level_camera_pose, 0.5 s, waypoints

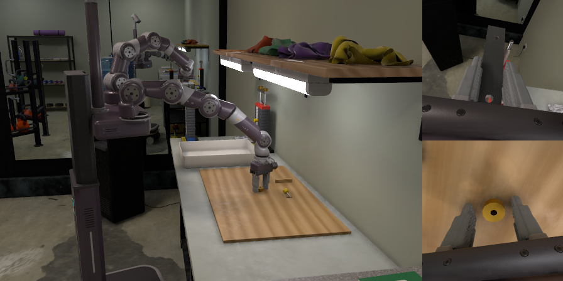R 222 633 1537, -1 100 0, -78 0 -62, 52. L -167 243 2353, -14 50 86, 99 2 15, 31. Base. Camera 662, 0 26 97, 100 0 0
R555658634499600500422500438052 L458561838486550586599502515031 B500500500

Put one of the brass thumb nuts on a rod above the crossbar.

R555658634499600500422499438052 L466563846486548587599501515000
